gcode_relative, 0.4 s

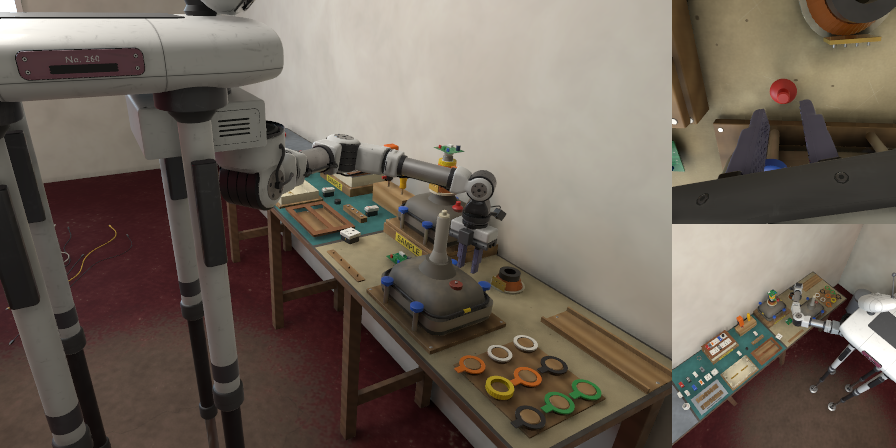R 791 -63 840, -1 0 -100, 26 -97 0, 30. Base. Camera -27 -864 1470, 42 80 -43, 89 -46 2

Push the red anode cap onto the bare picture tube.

G91 G1 X1.7 Y0.4 Z-33.3 A-0.4 B-0.3 C0.0 S30.2
